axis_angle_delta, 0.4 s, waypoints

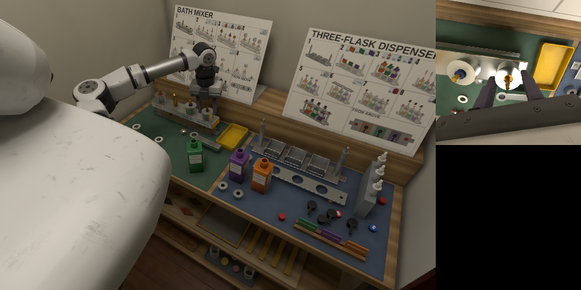R 798 47 106, 1 -1 -100, 24 -97 1, 47. Camera 97 -315 676, 66 30 -69, 40 -91 -1

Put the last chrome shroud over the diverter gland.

position: 0.0 0.0 -0.1; rotation: 0.65 0.76 -0.01 0.1; gripper: 6.0
